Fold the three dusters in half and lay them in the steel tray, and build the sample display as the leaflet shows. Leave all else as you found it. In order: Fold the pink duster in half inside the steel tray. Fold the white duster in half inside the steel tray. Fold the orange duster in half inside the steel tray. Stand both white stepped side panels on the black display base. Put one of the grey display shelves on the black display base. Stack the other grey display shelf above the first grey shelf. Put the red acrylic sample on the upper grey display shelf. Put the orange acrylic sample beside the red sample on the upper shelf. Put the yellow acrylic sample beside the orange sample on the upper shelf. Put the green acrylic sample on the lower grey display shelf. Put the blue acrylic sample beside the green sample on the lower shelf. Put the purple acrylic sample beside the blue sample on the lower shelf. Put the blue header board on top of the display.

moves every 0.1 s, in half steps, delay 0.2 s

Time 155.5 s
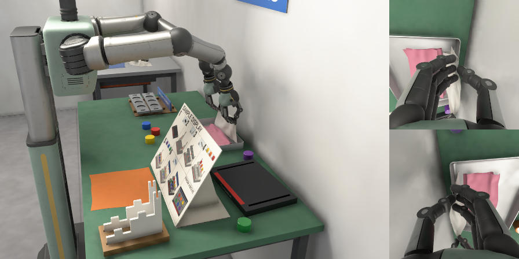C525 R546666632525597507407526473000t500494643i523502645m500511648r477501646e485566573 L529670679525597507593474528000t500514643i523495645m500497647r477504645e448569700

hold
hold
hold
hold
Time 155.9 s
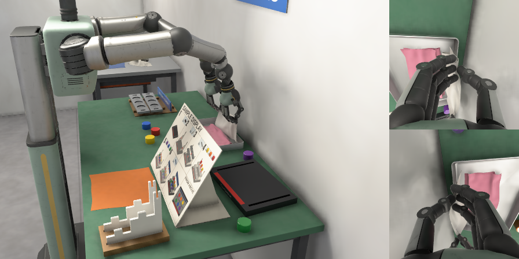C525 R547665633525597507407526473000t500494643i523502645m500511648r477501646e485566574 L531670679525597507593474528000t500514643i523495645m500497647r477504645e449569699

hold
hold
hold
hold
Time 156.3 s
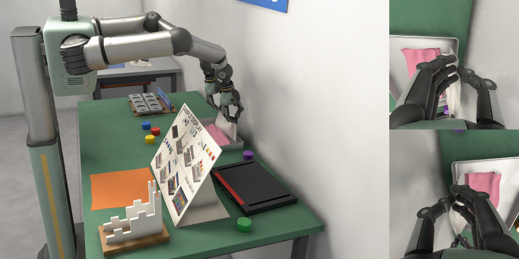C525 R547665633525597507407526473000t500494643i523502645m500511648r477501646e485566573 L531670679525597507593474528000t500514643i523495645m500497647r477504645e449569699

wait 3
R497498499
hold
hold
R497500499 L496502500
R496504500 L496504500
R496508500 L496508500
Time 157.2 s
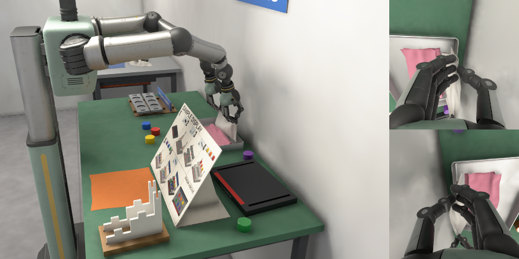C525 R547665633525597507407526473000t500494643i523502645m500511648r477501646e485566573 L531670679525597507593474528000t500514643i523495645m500497647r477504645e449569699

R495510498 L496508500
R492510497 L493510499
R488512497 L490510498
R485512496 L488510497
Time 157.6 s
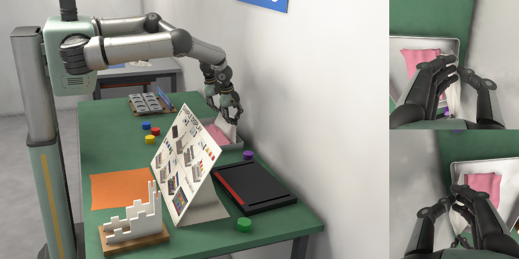C525 R546667632525597507407526473000t500494643i523502645m500511648r477501646e485567573 L530672679525597507593474528000t500514643i523495645m500497647r477504645e449570699

R485510496501500502500 L486508498
R482510495 L486508498499500503500
R482512495 L485508496
R482512495498500501500 L485508496
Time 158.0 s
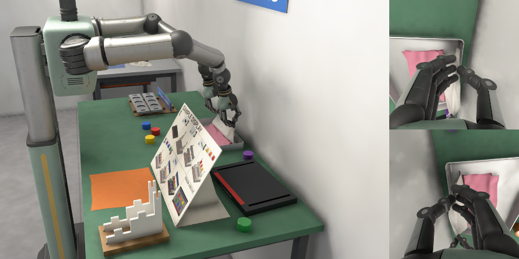C525 R544670632524597508407525473000t500494643i523502645m500511648r477501646e485568572 L528675678525597507593474527000t500514643i523495645m500497647r477504645e448571700

R482510495 L485510496
R482510495 L485510496
R483510497501500502500 L486508498
R482512495 L485508496499500503500
